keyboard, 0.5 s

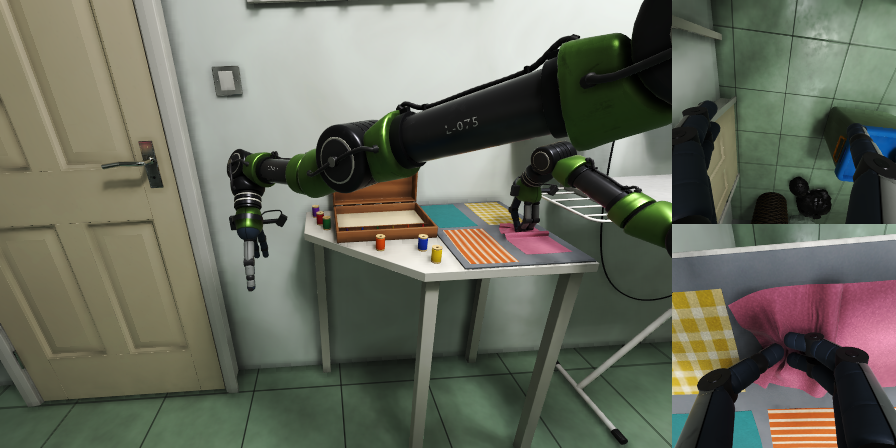R 542 401 883, 0 100 1, 7 1 -100, 1, tips 0 -9 142, 12 9 143, -12 10 143. L -206 382 662, 0 100 0, 7 0 -100, 126, tips 0 75 145, 12 -74 147, -12 -74 147. Base. Camera 1200, -1 39 92, 100 4 0

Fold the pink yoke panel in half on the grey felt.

R> r7 z10 thumb 0 -2 1 index 0 3 2 middle 0 1 1
